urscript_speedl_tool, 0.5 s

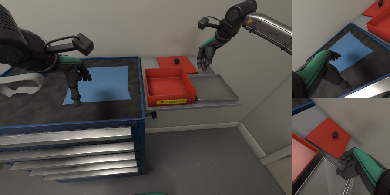R 264 283 480, 2 97 -24, -9 24 97, 19, tips 15 30 125, 21 64 125, 4 63 125, -12 64 122, -28 66 110. L -199 249 280, 0 100 0, 10 0 -100, 96, tips 15 12 123, 21 -106 124, 4 -106 125, -13 -107 122, -28 -104 102. Base. Head -6 39. Camera 1306, 1 71 70, 100 -1 0

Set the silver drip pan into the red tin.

speedl(in_tool([-0.028, 0.013, 0.048, 0.00, 0.00, 0.00]), a=5) # right
rq_move(205) # right
set_thumb([0.000, 0.000, 0.000]) # right
set_index([0.000, 0.000, 0.000]) # right
set_middle([0.000, 0.000, 0.000]) # right
set_ring([0.000, 0.000, 0.000]) # right
set_little([0.000, 0.000, 0.000]) # right
speedl(in_tool([0.000, 0.000, 0.000, 0.00, 0.00, 0.00]), a=5) # left
rq_move(0) # left
set_thumb([0.000, 0.000, 0.000]) # left
set_index([0.000, 0.000, 0.000]) # left
set_middle([0.000, 0.000, 0.000]) # left
set_ring([0.000, 0.000, 0.000]) # left
set_little([0.000, 0.000, 0.000]) # left
set_base([0.000, 0.000, 0.000])
set_head([0.00, 0.00])
